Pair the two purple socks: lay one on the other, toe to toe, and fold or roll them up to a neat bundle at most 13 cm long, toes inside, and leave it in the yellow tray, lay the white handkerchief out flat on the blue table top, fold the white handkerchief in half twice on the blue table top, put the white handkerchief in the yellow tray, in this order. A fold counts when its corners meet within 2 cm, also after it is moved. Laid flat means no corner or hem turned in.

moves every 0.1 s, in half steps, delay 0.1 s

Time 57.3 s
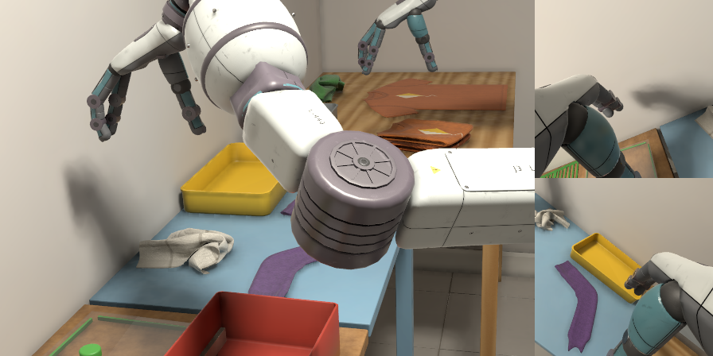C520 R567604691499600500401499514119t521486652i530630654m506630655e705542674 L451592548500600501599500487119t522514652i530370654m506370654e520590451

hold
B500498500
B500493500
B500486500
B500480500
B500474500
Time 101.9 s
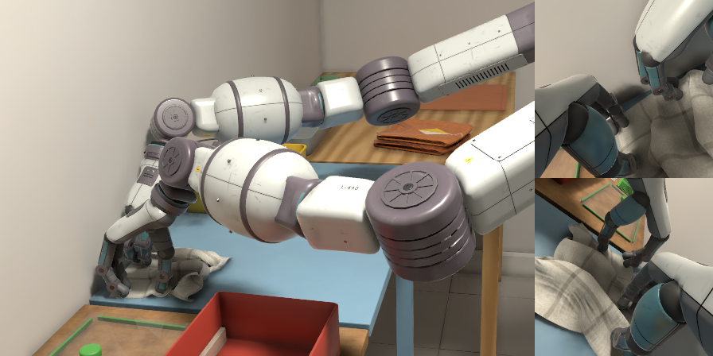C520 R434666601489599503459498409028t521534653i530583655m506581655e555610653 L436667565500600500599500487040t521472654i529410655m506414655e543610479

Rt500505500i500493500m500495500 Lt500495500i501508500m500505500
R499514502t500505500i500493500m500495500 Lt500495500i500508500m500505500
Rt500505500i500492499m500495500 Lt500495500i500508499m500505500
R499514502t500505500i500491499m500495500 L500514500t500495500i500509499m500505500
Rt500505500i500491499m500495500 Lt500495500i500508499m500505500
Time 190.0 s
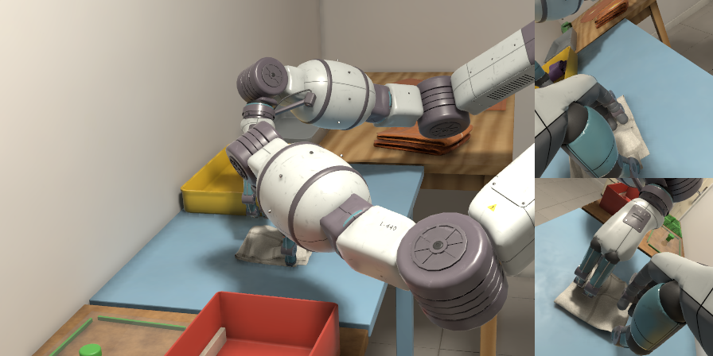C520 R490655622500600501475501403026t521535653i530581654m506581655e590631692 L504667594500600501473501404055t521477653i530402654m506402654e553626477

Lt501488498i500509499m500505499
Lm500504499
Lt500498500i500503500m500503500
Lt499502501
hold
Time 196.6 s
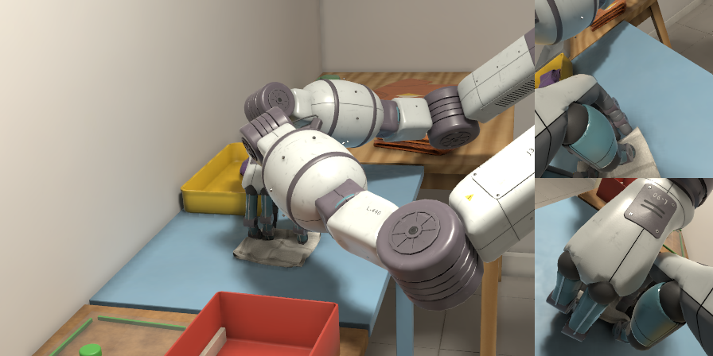C520 R490667619499600499470498405011t522542653i530573654m506573654e594636690 L508667612499600498469498405011t522458653i530426655m506427654e548628493

R499508496t500504500i500496500m500496501 L496508495t500496500i500506500m500505500
R499508496t500505500i500496500m500497501 L496508495t499496500i500506500m500505500
R499510496t500505500i500496501m500497501 L496508493t499496500i500506500m500505500
R499510496t500505500i500496501m500496501 L496508493t499495500i500507499m500505500
Ri500495500m500496500 Lt500495500i500508499m500506500
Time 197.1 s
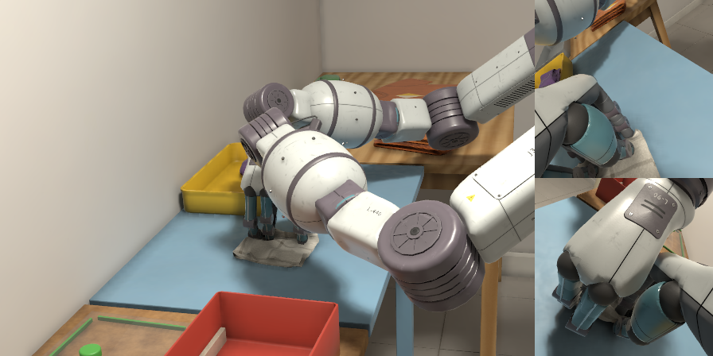C520 R490666618499600499469498405002t522545654i530567655m506567654e594637689 L508667611499600498469498405001t521454654i530432656m506433655e548628492

R500510500t500502499i500493499m500495500 Lt500499499i500503499m500506499
Rt500511497i500494498m500498499 Lt501490497i499509497m500504498
Rt502525491i499485494m501493497 Lt503475491i499518493m501508495
Rt504538484i498478489m501490494 Lt505463485i498526489m501512493
Rt504540482i498475488m501488494 Lt505461482i498527487m501513493
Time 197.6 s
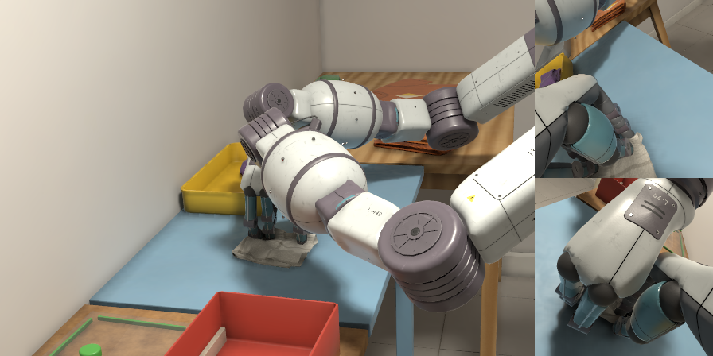C520 R490666617499600499470498405000t522546654i531564655m506564654e593637689 L508667611499600498469498405000t520452654i531436655m506436655e548628492

hold
hold
R498500501 L498498499
R498488501 L496486499
R497466503t504538482 L494464502
R496442507 L497440505
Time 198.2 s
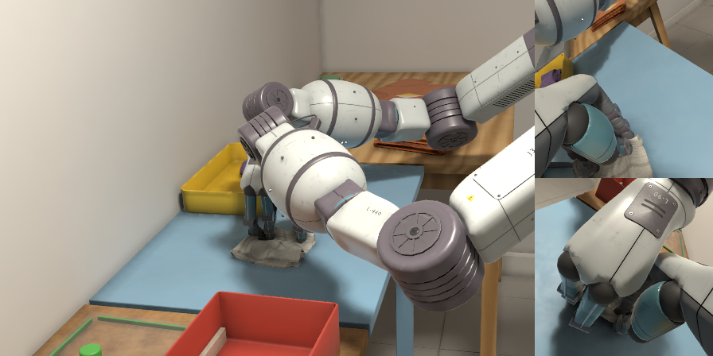C520 R490665617500600499470499405000t522548654i531565655m505562653e592635689 L507665611499600498469498405000t519452653i530436655m505436655e548626492

R495422512 L496418509
R494410516 L494406514
R490400517 L490400517
R489400518 L491400519e467446524
R484406525498500501500 L486406525496500501500
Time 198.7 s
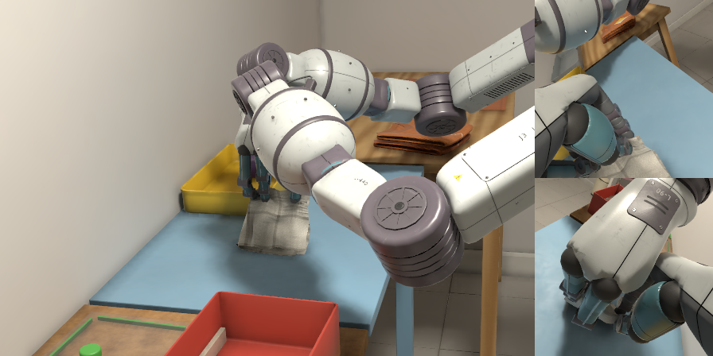C520 R488641621499600499470499405000t522548654i531565655m505562653e586625692 L506641614499600498468498405000t519452653i530436655m505436655e540615497

R481416535494500502500 L481416535495500504500
R472442554491500505500 L475442557492500507500
R463464573486500510500 L465464575486500510500
R457484587483500513500 L460482591483500513500
R453494597480500516500 L457490598480500516500
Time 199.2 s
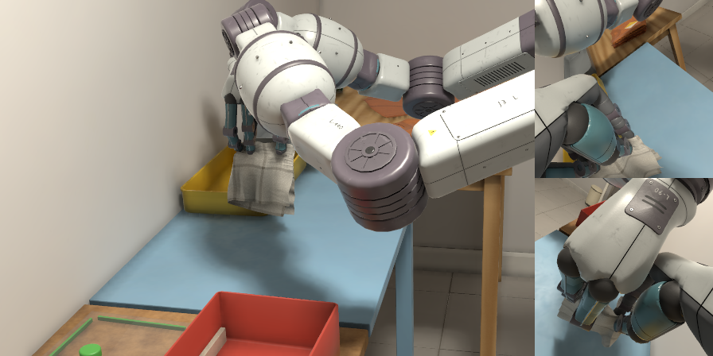C520 R479623637492599489470487405000t522548654i531565655m505562653e585619696 L497623630492599488469486406000t519452653i530436655m505436655e532600518

R451496597480500516500 L456494600480500518500
R451496595480500516500 L456494600480500518500
R452494593482500516500 L457494598482500518500e504416622
R455496588484502515500 L458496593482500518500e512398613
R463496573487502512500 L463496575486500517500e518410597
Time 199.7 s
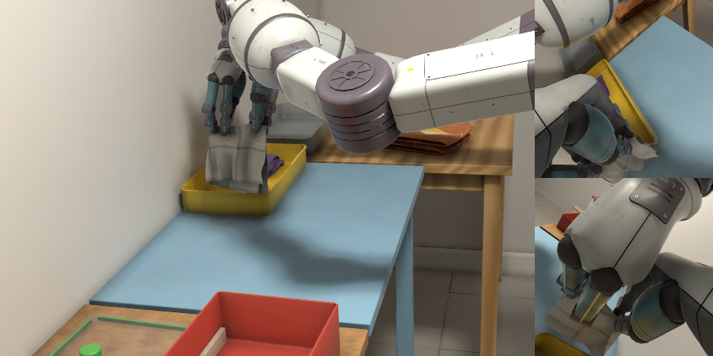C520 R467622660480594471474466410000t522548654i531565655m505562653e584617697 L485622654480594472472467410000t519452653i530436655m505436655e532578552

R472498554490500509500 L474496555491500513500e520436575
R485500527495500506500 L487498529496500507500e514466540
L496498507e503490512
hold
hold
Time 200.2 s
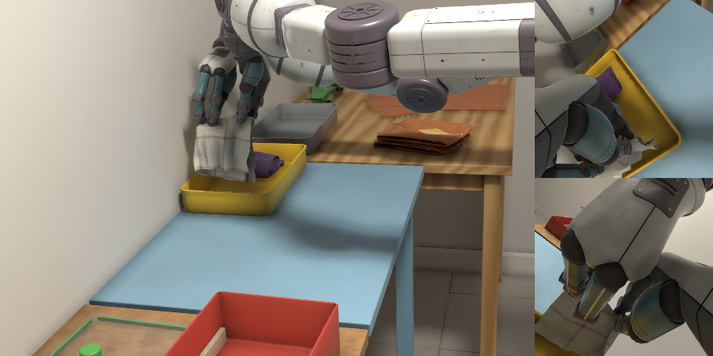C520 R462621670474590465476459412000t522548654i531565655m505562653e582615696 L480621664475590465475459412000t519452653i530436655m505436655e536569563

hold
hold
hold
hold
hold
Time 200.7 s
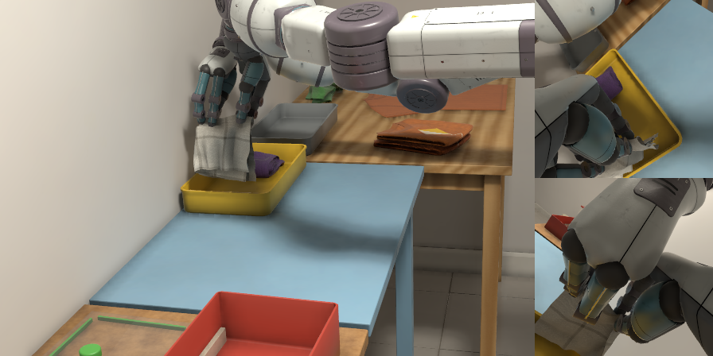C520 R462621670474590465476459412000t522548654i531565655m505562653e582615697 L480621664474590466475460412000t519452653i530436655m505436655e535569563

hold
hold
hold
hold
hold
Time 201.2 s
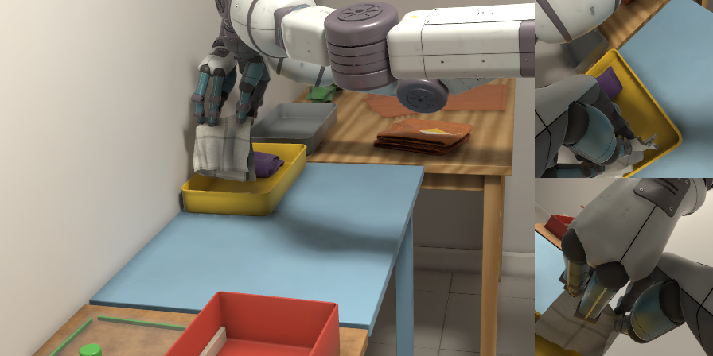C520 R462621670474590465476459412000t522548654i531565655m505562653e582615697 L480621664474590466475460412000t519452653i530436655m505436655e535569563

hold
hold
hold
R501524502 L503524503e499502498
R502550508 L505550509e501504504
R504570513 L506570515e505520511
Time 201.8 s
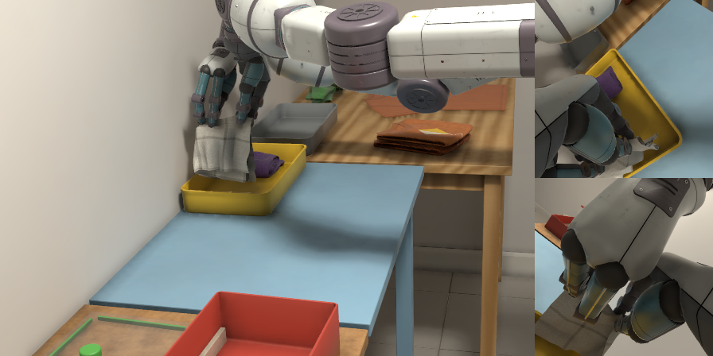C520 R462624670474590465476459412000t522548654i531565655m505562653e583617696 L481624664474590466475460412000t519452653i530436655m505436655e536570563

R504574522 L507574523
R510566535 L514566535
R517552545502500499500 L520552548
R519542553510500497500 L524542554508502500500
R521546552515500496500 L526546553516502497500
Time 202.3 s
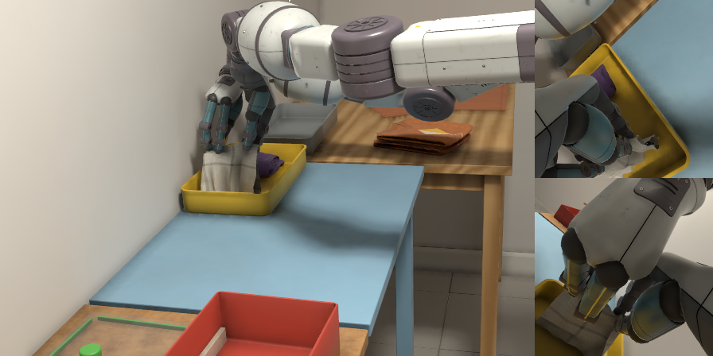C520 R465641679474590466475460412000t522548654i531565655m505562653e587620698 L483640673475591466474460412000t519452653i530436655m505436655e541577574

R517550543523500493500 L519552544524500495500
R512558536531500491500 L515558539529500492500e499542482
R509560531535500490500e507488517 L511562530533500491500e491542467
R507562523535500490500 L511564524535500490500e493556460
R505558517531500493500 L509562518531500491500e500564465
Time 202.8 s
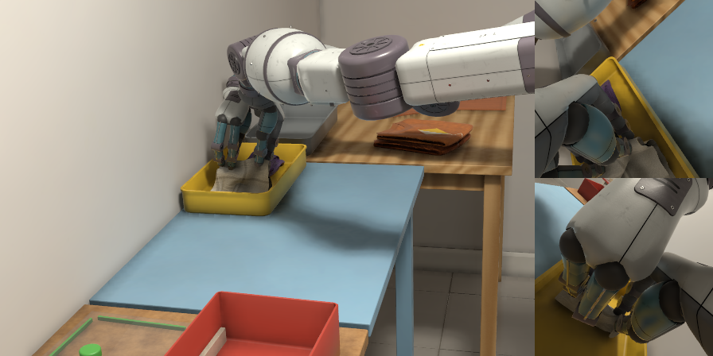C520 R469655691481598488473484405000t522548653i531565655m505562653e590618702 L488655685481597488473483405000t519452653i530436655m505436655e542589570

R503552512526500495500 L506556513526500495500e500552473
R502542508515500496500 L505544509518500497500e499530482
R501528504508500498500t504537483m501492496 L504530505t507463483i499525488e500514492
R501514504t503526489i498484492m501498498 L503516503504502499500t506474489i499515493m501506495
R501512504t501505497i498502498m501510501 L505508503t504495497i500497498m501494498
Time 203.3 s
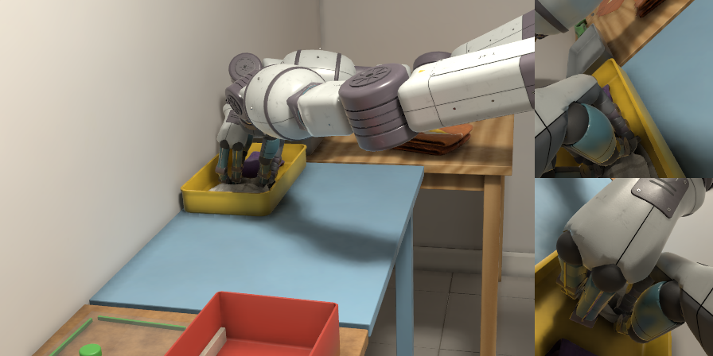C520 R470665694485599503473499404000t522548653i531565655m505562653e590619702 L489665689484599504472500404000t519452653i529436655m505436655e542596568

R500512506t500489499i499513499m501516501 L504506505500500500500t503511500i501485500m501486500
R499512504t500485500i499514499m500516501 L502506506t503514500i501483500m500485500
R501510504t500484501i500515500m500514501 L500504506t503516501i500485500m500489501
R503508503t500493501i500513501m500510501 L499502504t501507500i500495500m500496500
R502508501t500499500i500510501 L501502504t500501500
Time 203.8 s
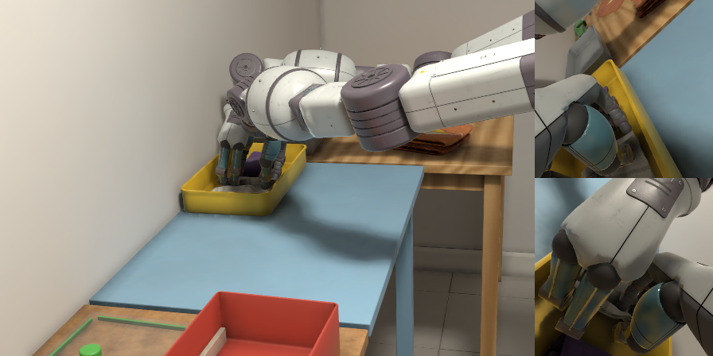C520 R470665696484599503473499404024t522535653i530579653m506581654e590619702 L490666690485599504472500404026t522465653i530418654m506419654e543596569

R501506502t500501500i500507501 L501500504
R500498500m500501501 L499490504i500501500
R499484498i500502501m499499501 L499478502
R499456498i500500502 L500454500
R501432498i500495501m500496500 L499434498
